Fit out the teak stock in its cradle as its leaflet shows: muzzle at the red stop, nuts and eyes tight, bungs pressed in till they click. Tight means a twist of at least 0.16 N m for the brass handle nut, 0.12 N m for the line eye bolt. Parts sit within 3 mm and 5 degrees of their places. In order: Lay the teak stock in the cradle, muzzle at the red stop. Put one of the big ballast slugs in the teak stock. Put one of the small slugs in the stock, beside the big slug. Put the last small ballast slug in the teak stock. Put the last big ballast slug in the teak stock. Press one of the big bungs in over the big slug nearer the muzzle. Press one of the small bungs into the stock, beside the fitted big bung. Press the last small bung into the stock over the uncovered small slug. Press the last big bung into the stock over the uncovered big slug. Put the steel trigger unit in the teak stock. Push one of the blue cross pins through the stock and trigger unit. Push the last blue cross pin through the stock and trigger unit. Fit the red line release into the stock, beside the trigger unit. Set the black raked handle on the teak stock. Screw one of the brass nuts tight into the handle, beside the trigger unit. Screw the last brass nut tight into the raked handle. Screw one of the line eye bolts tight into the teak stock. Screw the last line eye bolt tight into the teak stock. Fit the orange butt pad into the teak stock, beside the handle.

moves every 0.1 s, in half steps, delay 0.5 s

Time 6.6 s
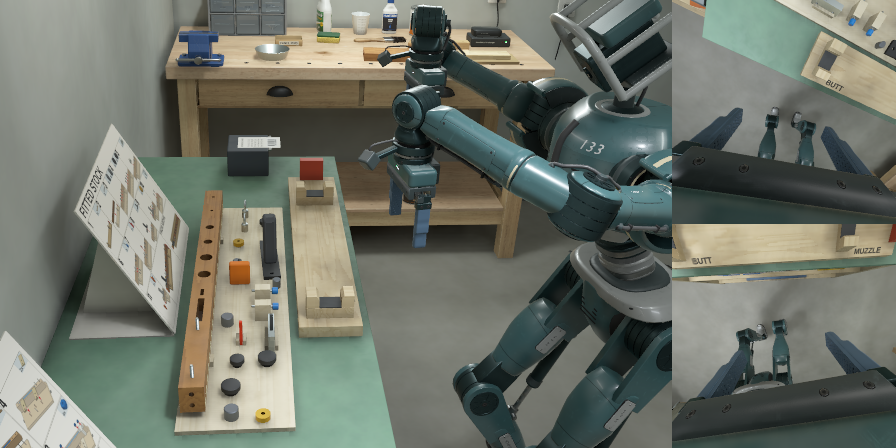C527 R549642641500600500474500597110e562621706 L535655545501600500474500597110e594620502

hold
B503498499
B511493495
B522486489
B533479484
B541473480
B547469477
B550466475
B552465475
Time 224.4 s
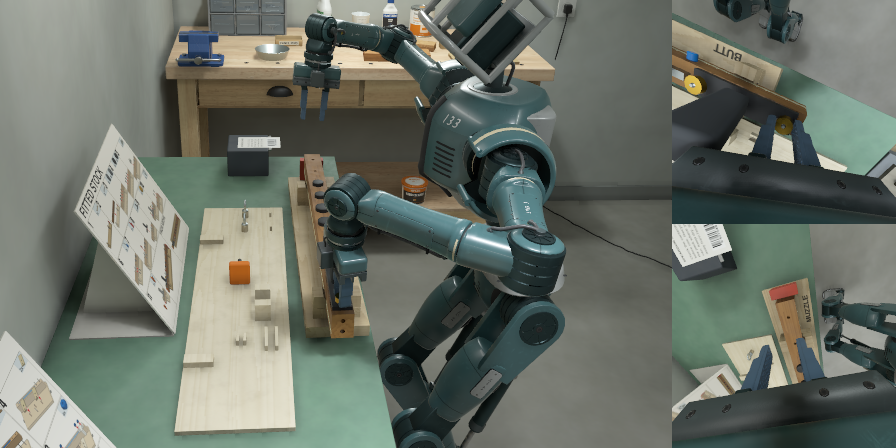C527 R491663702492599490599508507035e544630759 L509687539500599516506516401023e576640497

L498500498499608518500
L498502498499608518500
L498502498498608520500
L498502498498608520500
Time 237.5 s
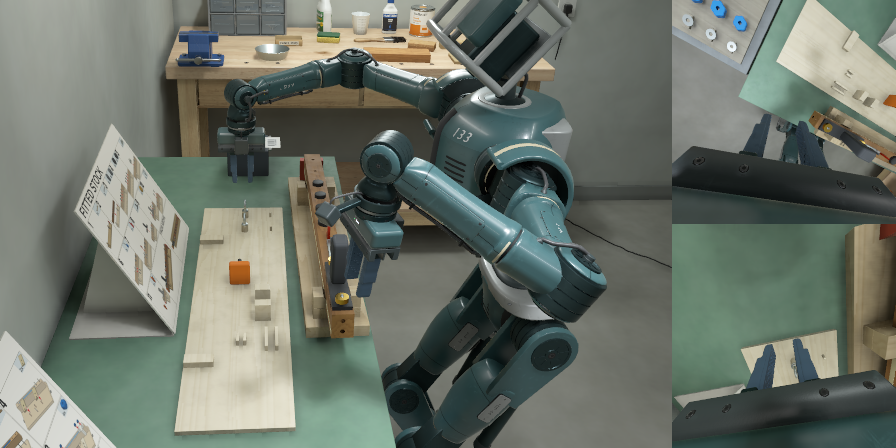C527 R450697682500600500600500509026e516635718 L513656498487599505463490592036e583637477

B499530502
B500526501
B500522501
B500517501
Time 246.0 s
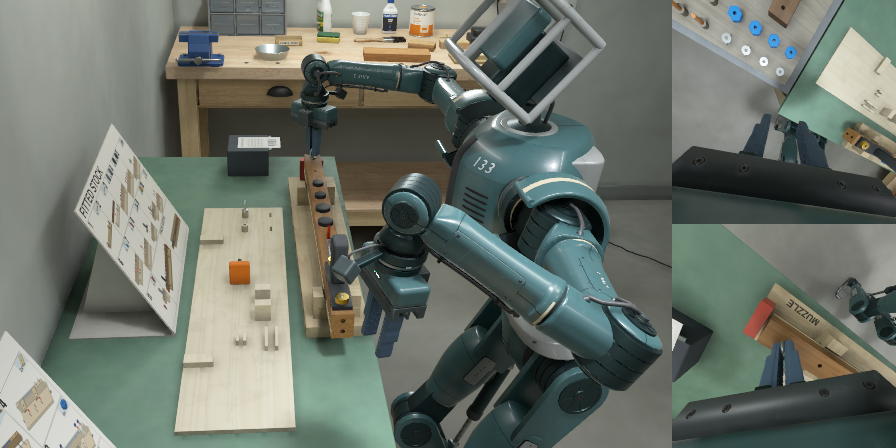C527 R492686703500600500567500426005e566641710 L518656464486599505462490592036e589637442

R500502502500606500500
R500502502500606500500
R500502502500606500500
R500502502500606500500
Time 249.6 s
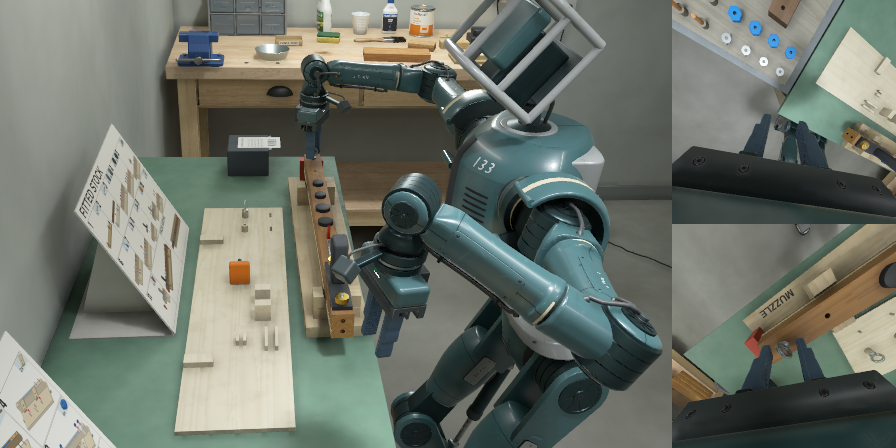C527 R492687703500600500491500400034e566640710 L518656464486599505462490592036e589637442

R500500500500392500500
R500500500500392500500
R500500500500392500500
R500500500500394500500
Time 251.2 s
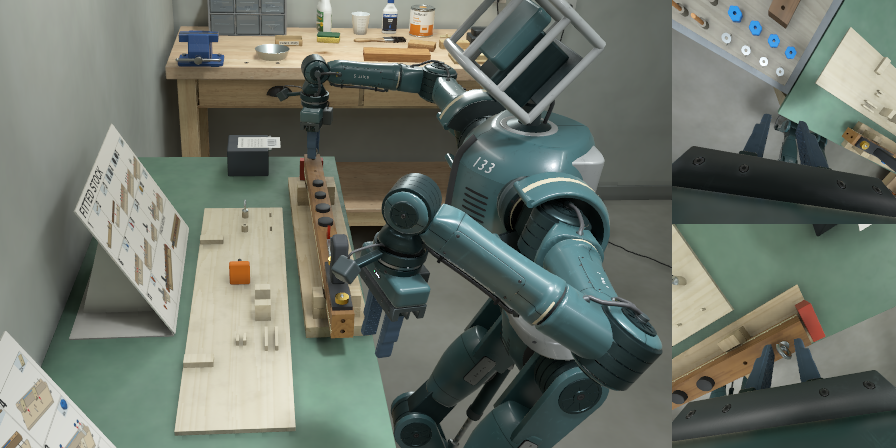C527 R492687703500600500511500599029e566640710 L518656464486599505462490592036e589637442

R500500500500562500500
R500500500500590500495
R500500500500602500500
R500500500498606500497
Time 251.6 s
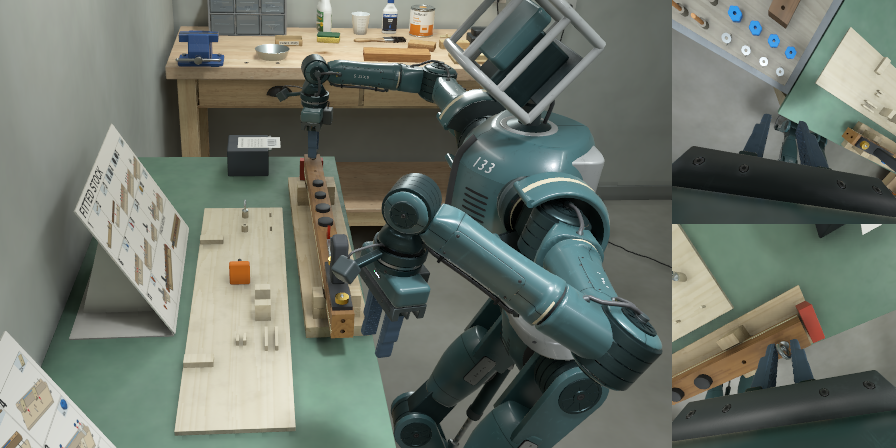C527 R492687703500600500519500598019e566640710 L518656464486599505462490592036e589637442

R500500500498606500500
R500500500500606500497
R500500500500606500500
R500502500500606500500
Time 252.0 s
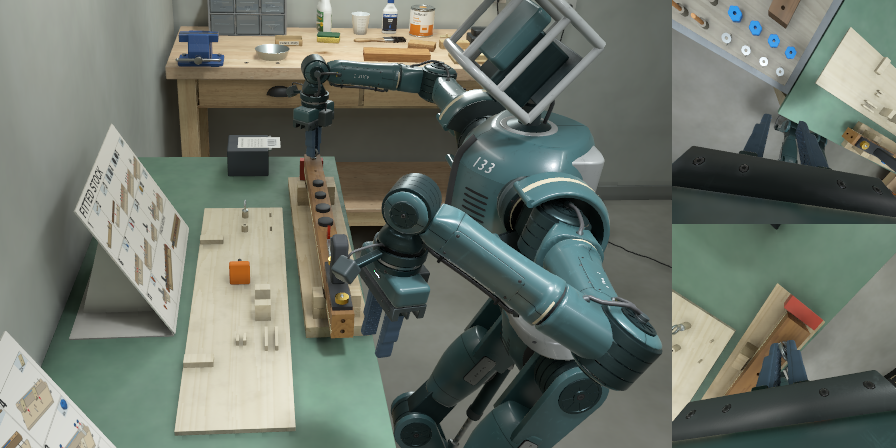C527 R492687703500600501572500570010e566640710 L518656464486599505462490592036e589637442

R500502500500604500504
R498502500500604500500
R498502500500606500500
R498500500500606500500
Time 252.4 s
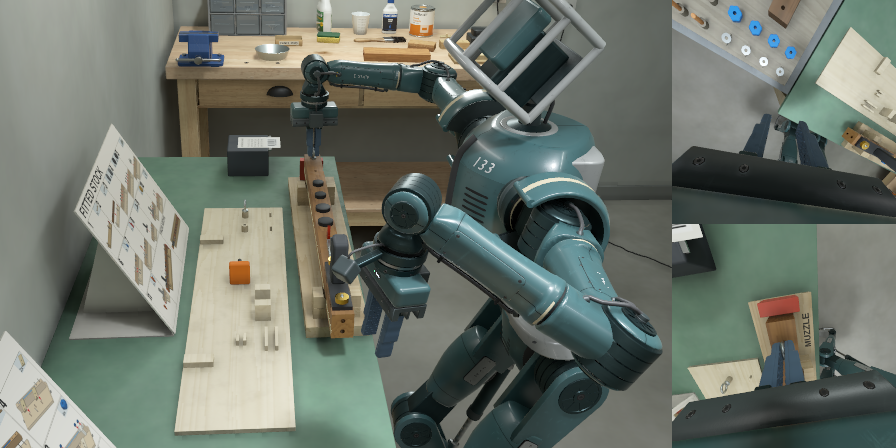C527 R492687703500600500600500507005e566640710 L518656464486599505462490592036e589637442

R498502500500606500500
R498502500500606500500
R498502500500606500500
R498502502500606500500
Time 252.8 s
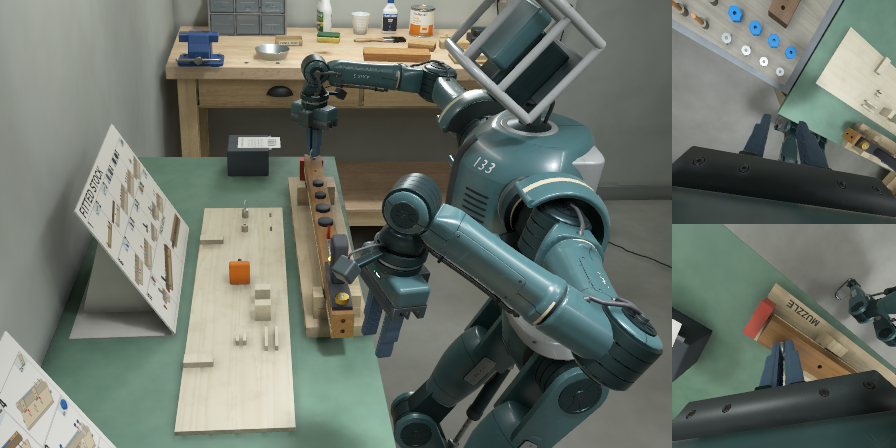C527 R492687703500600500567500426005e566640710 L519656464486599505462490592036e589637442

R498502502500604500500
R498502502500604500500
R500502502500606500500
R500502502500606500500
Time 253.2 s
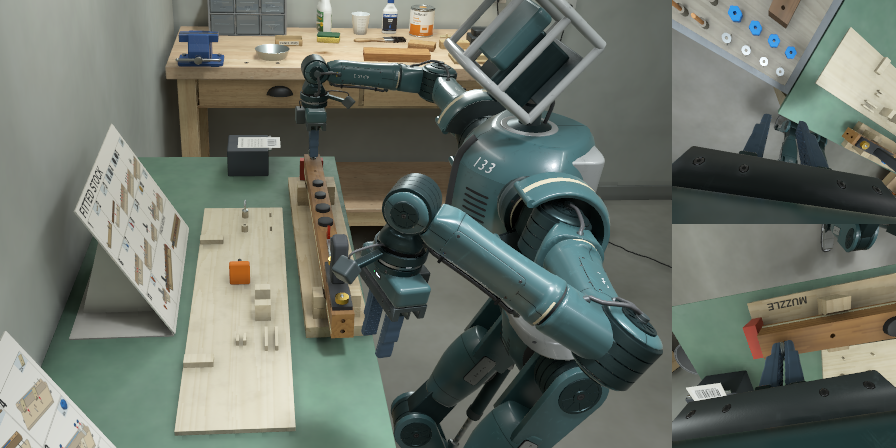C527 R492687703500600500494500400005e566640710 L519656464486599505462490592036e589637442

R500502502500606500500
R500502502500606500500
R500502502500606500500
R500502502500606500500
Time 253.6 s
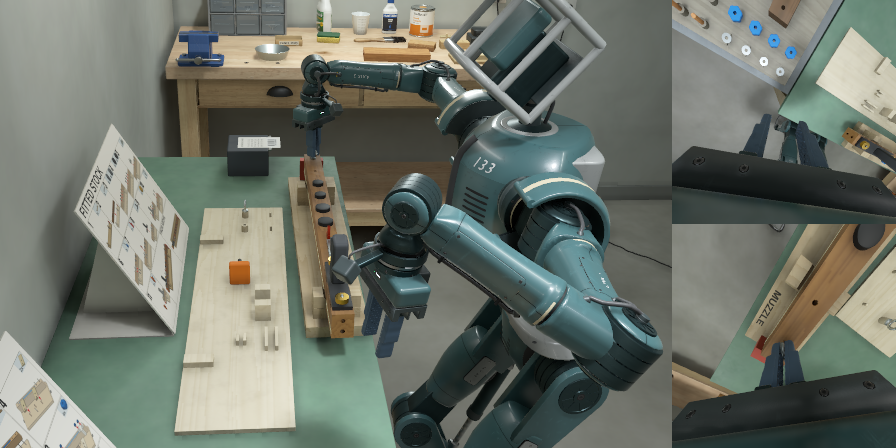C527 R492687703500600500431500427005e566640710 L519656464486599505462490592036e589637442

R500502502500606500500
R500502502500606500500
R500502502500606500500
R502502502500598500500
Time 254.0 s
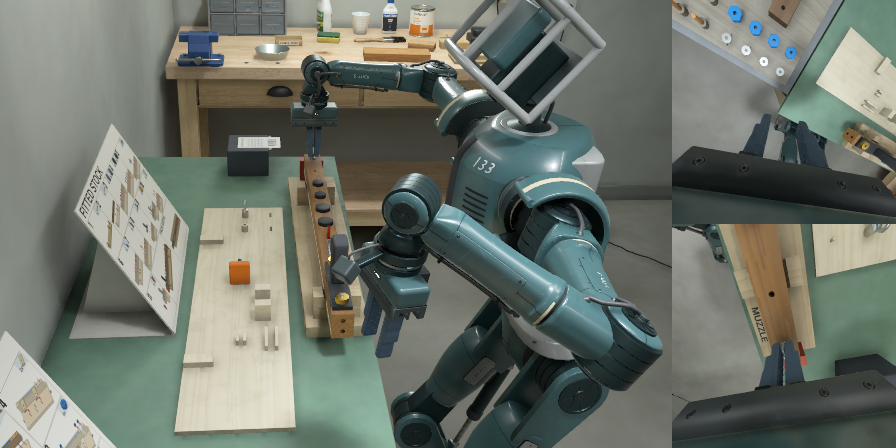C527 R492687703500600500400500499005e566640710 L518656464486599505462490592036e589637442

R502502502500560500500
R502502502500522500500
hold
hold
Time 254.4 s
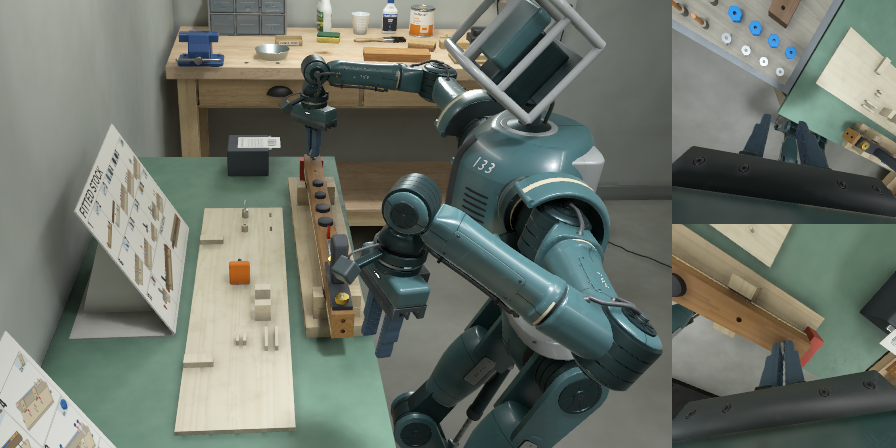C527 R492687703500600500437500578005e566640710 L518656464486599505462490592036e589637442

R502500502500490500529
R502500502500476500500
R500500500500444500500
R498500498500410500500
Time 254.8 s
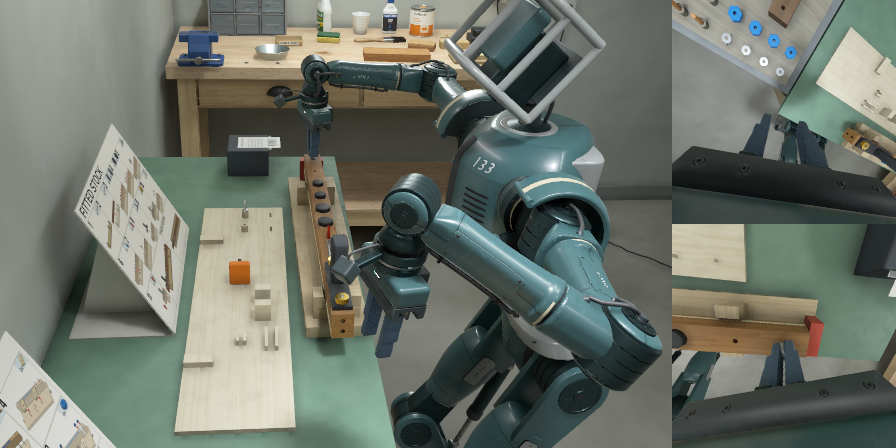C527 R492687703500600500461500592005e566640710 L518656464486599505462490592036e589637442

R498500498500394500500
R500500500500392500500
R500500500500392500500
R500500500500392500500
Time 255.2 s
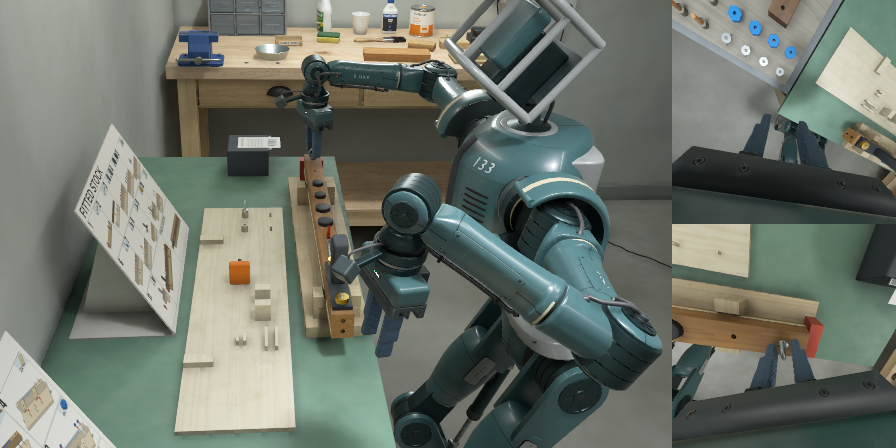C527 R492687703500600500442500582029e566640710 L518656464486599505462490592036e589637442

R500500500500392500500
R500500500500394500500
R500500500500394500500
R500500500500392500500
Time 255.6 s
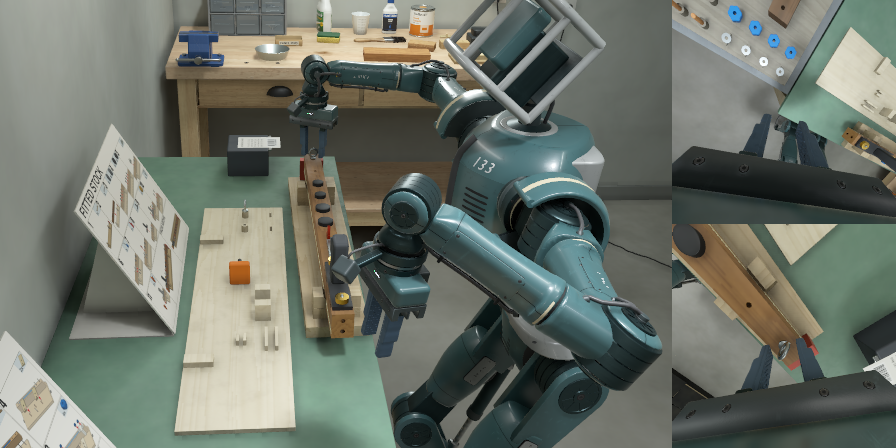C527 R492687703500600500401500514034e566640710 L518656464486599505462490592036e589637442

R500500500500392500500
R500500500500392500500
R500500500500392502500
R500500500500392502500
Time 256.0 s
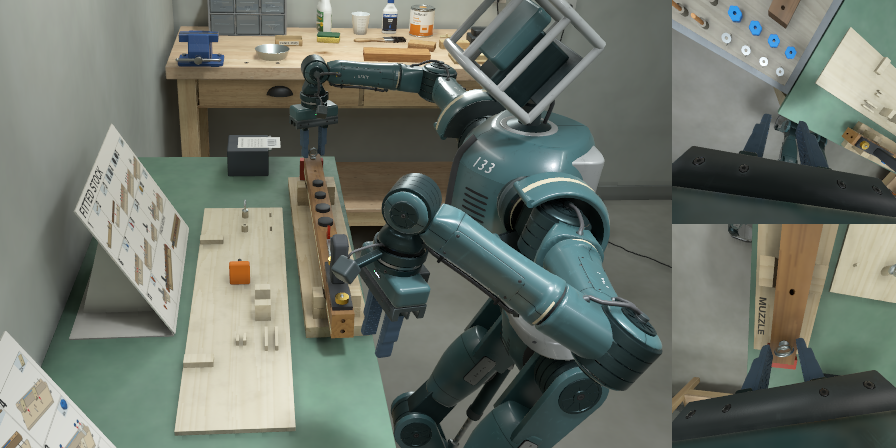C527 R492687703500600500421500438034e566640710 L518656464486599505462490592036e589637442

R500500500502392500500
R500500500502392500500
R500500500500392500500
R500500500500392500500
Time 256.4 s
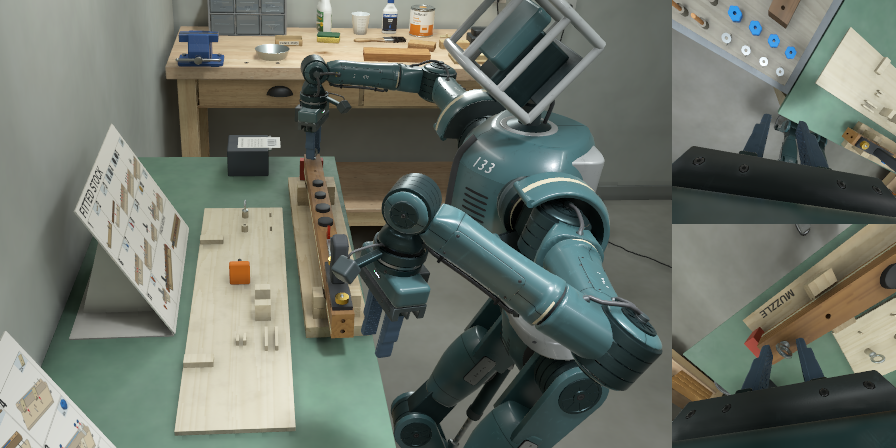C527 R492687703500600500492500400034e566640710 L518656464486599505462490592036e589637442

R500500500500392500500
R500500500500392500500
R500500500500394500500
R500500500502394500500
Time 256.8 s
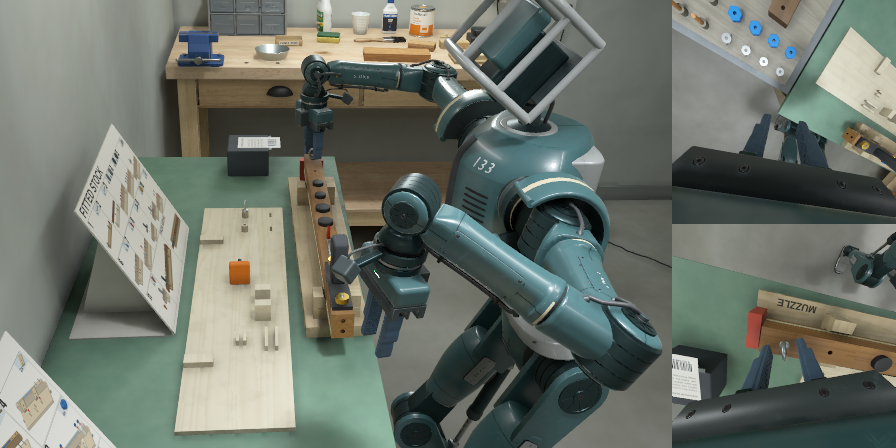C527 R492687703500600500559501420034e566640710 L518656464486599505462490592036e589637442

R500500500502392500500
R500500500500392498500
R500500500500392498500
R500500500500392500500
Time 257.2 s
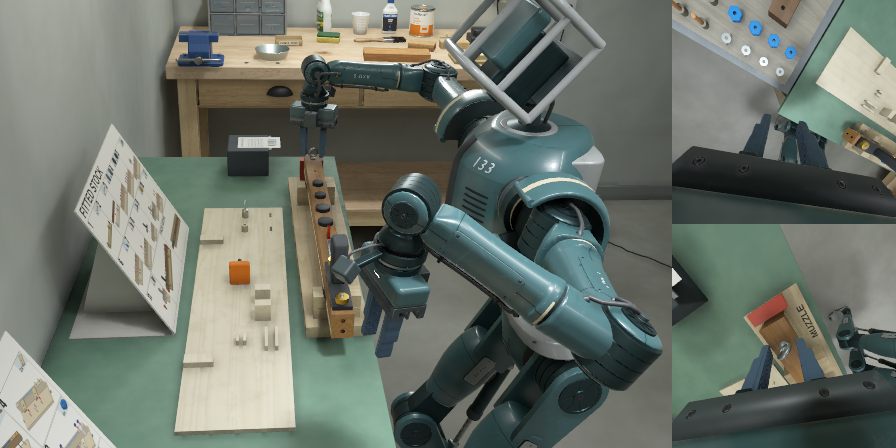C527 R492687703500600500599500489034e566640710 L518656464486599505462490592036e589637442

R500500500500392500500
R500500500500400500495
R500500500500442500500
R500500500500486500500
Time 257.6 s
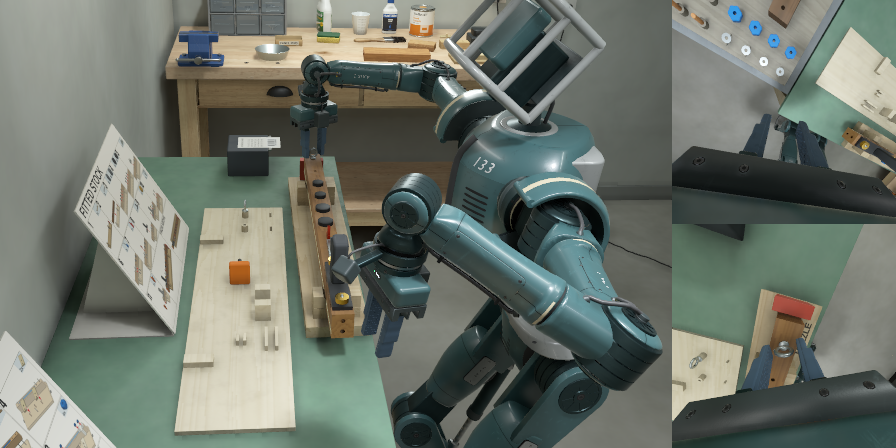C527 R492687703500600500569500572034e566640710 L518656464486599505462490592036e589637442

R500500500500506500495
R500500500500512500500
R500500500500520500495
R500500500500532500500
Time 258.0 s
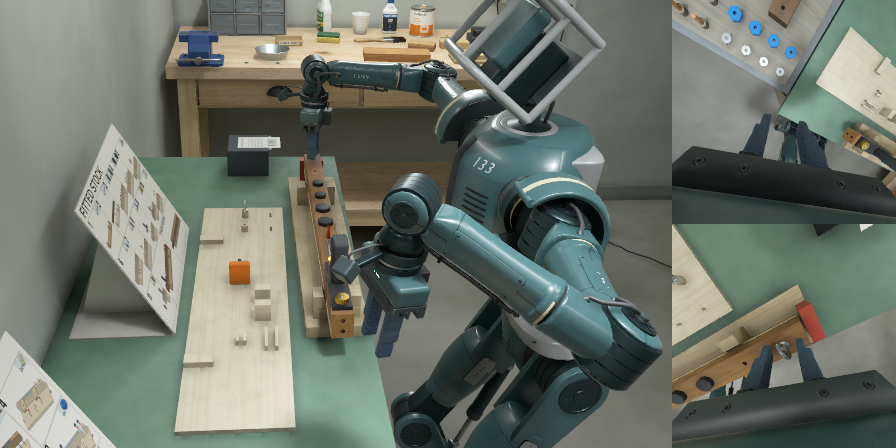C527 R492687703500600500511500599029e566640710 L518656464486599505462490592036e589637442

R500500500500562500495
R500500500500590500500
R500500500500602500495
R500500500500606500500
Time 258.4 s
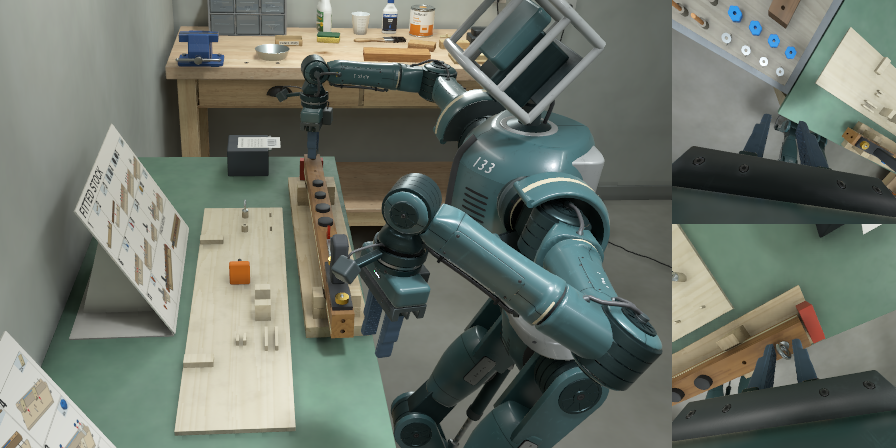C527 R492687703500600500517500599020e566640710 L518656464486599505462490592036e589637442

R500500500500606500497
R500500500500606500500
R500500500500606500497
R500500500500606502500
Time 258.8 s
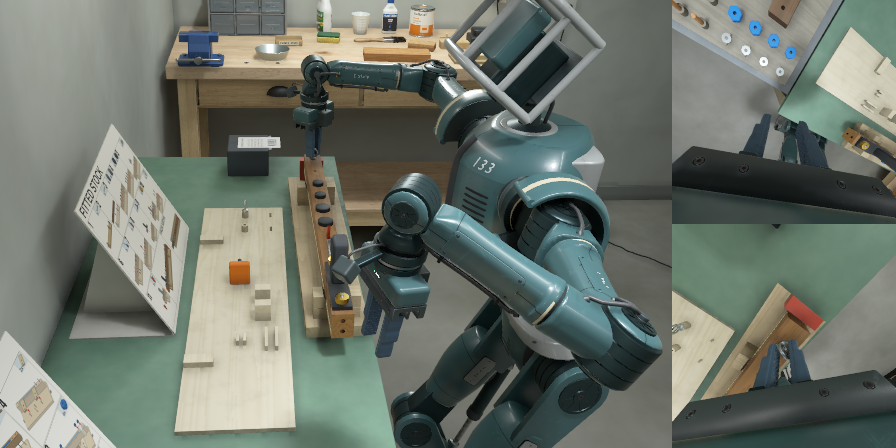C527 R492687703500600500564500577011e566640710 L518656464486599505462490592036e589637442

R500502500500606502500
R500502500500606500504
R500500500498604500500
R500500500498604500500
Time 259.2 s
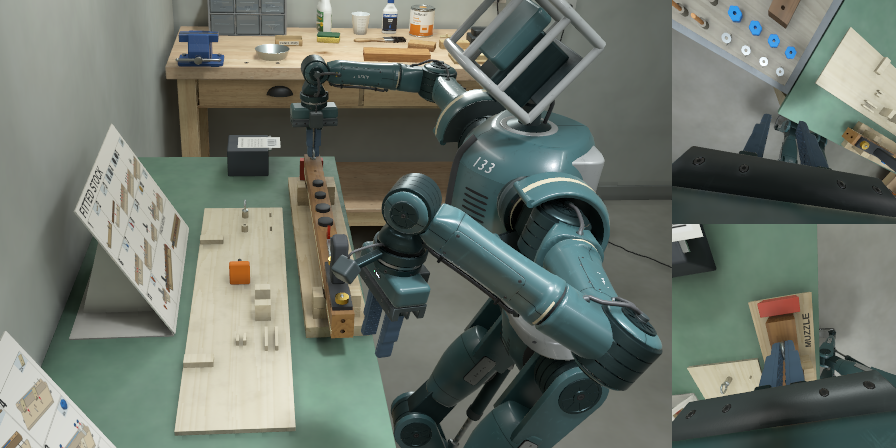C527 R492687703500600501600500507006e566640710 L518656464486599505462490592036e589637442

R500500500500606500500
R498500500500606500500
R498502500500606500500
R500502502500606502500
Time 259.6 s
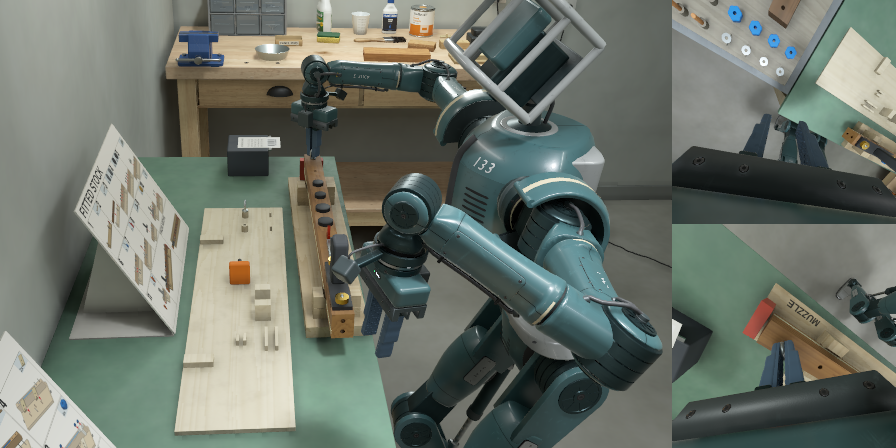C527 R492687703500600500568500426005e566640710 L518656464486599505462490592036e589637442

R500500502500606500500
R500500502500606500500
R500500502500606500500
R500500502500606500500
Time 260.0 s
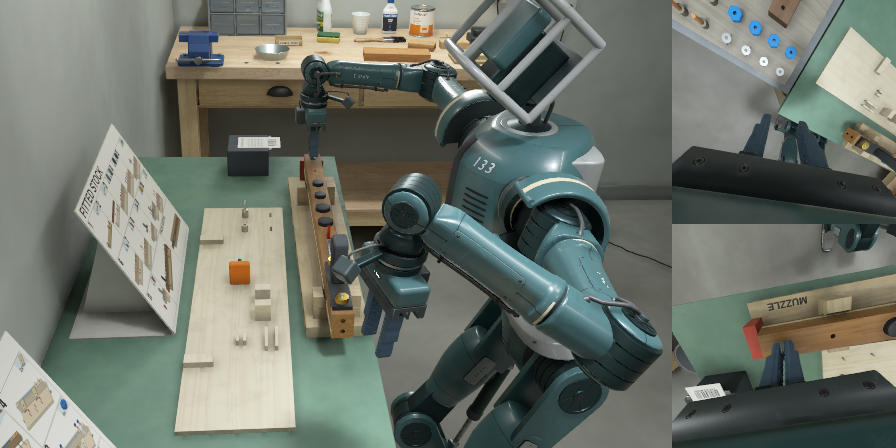C527 R492687703500600500494500400005e566640710 L518656464486599505462490592036e589637442

R500502502500606500500
R500502502500604500500
R500502502500604500500
R500502502500606500500
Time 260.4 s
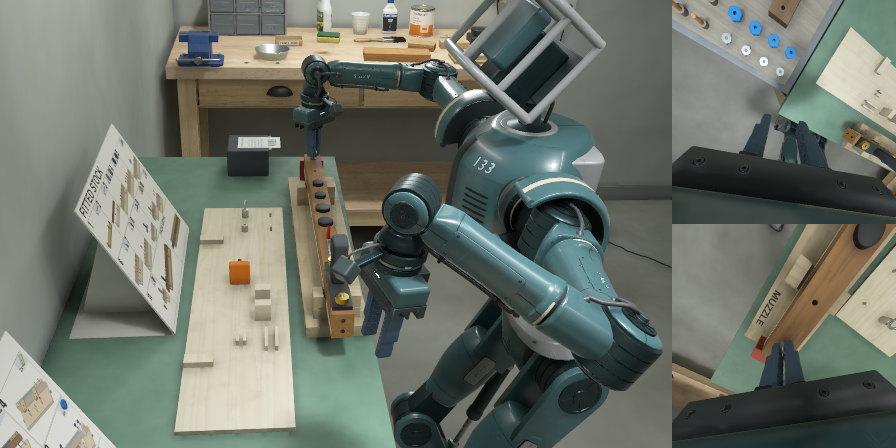C527 R492687703500600500424500435005e566639710 L518656464486599505462490592036e589637442

R500502502500606500500
R500502502500606500500
R500502502500606500500
R500502502498598500500
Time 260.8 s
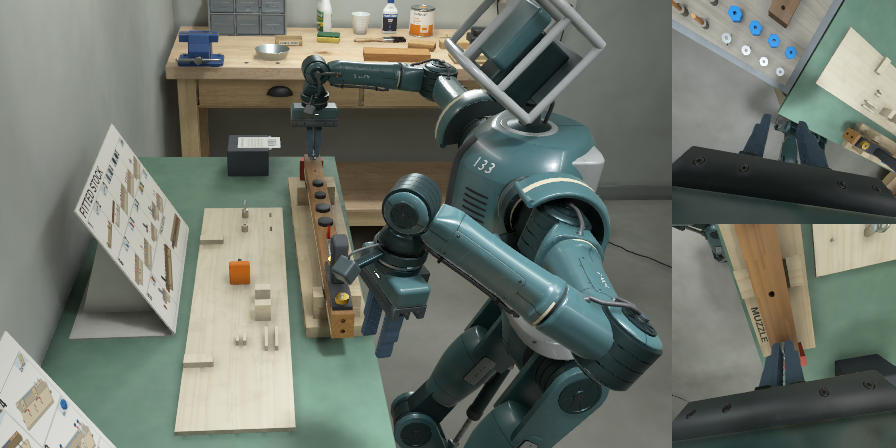C527 R492687703499600500400499508005e567639710 L518656464486599505462490592036e589637442

R502502502498562500500
R502500502500522500500
hold
hold
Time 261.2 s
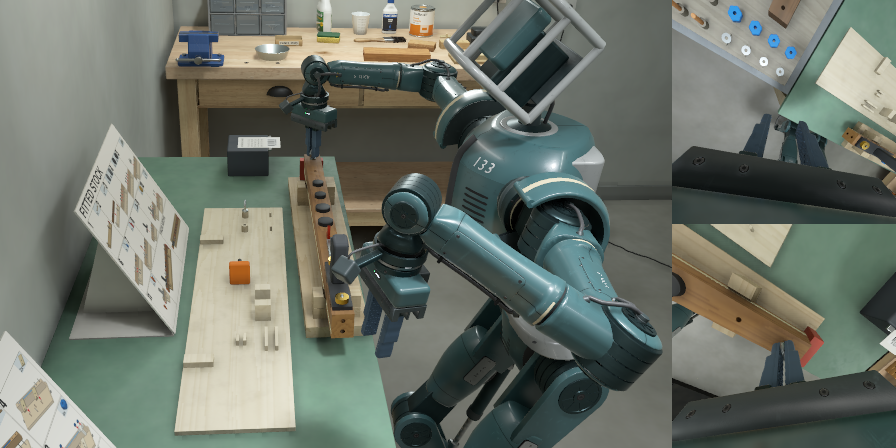C527 R492687703500600501437499578005e566639710 L518656464486599505462490592036e589637442

R500500502500492500529
R500500502500478500500
R500500500500442500500
R500500498502408500500
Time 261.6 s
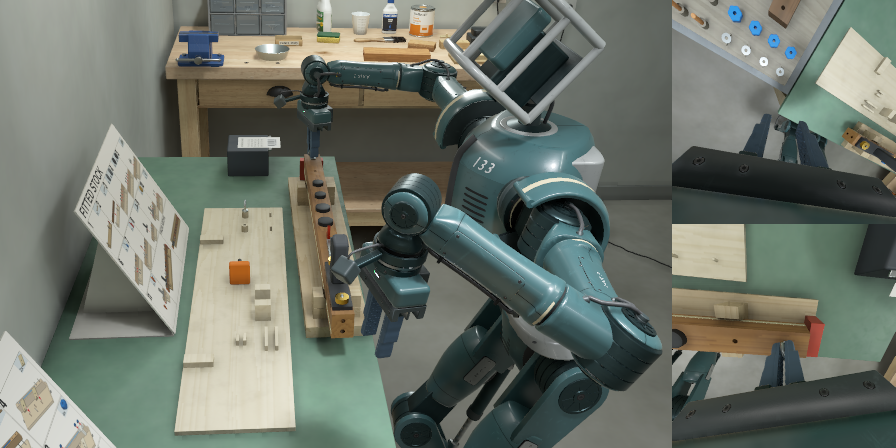C527 R492687703500600500461500592005e566639710 L518656464486599505462490592036e589637442

R500500498502394500500
R500500500500394500500
R500500500500394500500
R500500500500392500500
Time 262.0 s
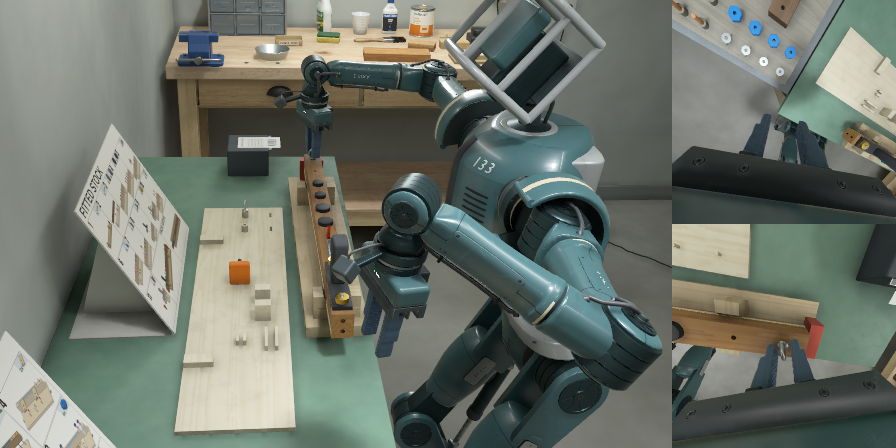C527 R492687703500600500449500586024e566639710 L518656464486599505462490592036e589637442

R500500500500392500500
R500500500500392500500
R500500500500392500500
R500500500500392500500
